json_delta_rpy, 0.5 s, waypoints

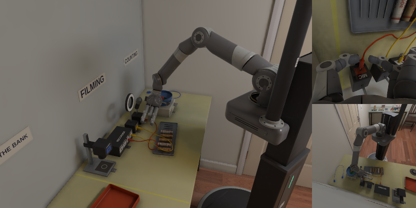R 627 269 28, -16 40 -90, -63 66 40, 22, tips 0 -24 158, 30 124 158, 0 21 160, -30 122 159. Base. Camera -378 960 834, 70 -52 -49, -60 -80 -1

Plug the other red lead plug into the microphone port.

{"arm": {"position": {"x": -0.4, "y": -0.5, "z": -0.7}, "rotation": {"roll": -0.1, "pitch": 0.1, "yaw": 0.1}, "grip": 0.08, "thumb": {"thumb_x": 0.0, "thumb_y": 5.0, "thumb_z": 0.0}, "index": {"index_x": 0.0, "index_y": 1.4, "index_z": -1.4}, "middle": {"middle_x": 0.0, "middle_y": -5.0, "middle_z": 0.0}, "ring": {"ring_x": 0.0, "ring_y": 2.0, "ring_z": -2.0}}, "base": {"forward": 0.2, "left": 0.0, "turn_left": 0.0}}
